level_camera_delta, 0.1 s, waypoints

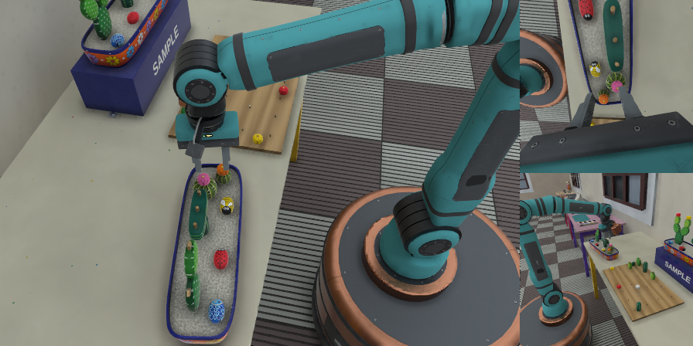R -96 660 551, -1 100 -1, -100 -1 -9, 43. Camera 1583, 0 78 62, 100 0 0

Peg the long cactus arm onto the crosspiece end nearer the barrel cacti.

R531507606501482500500
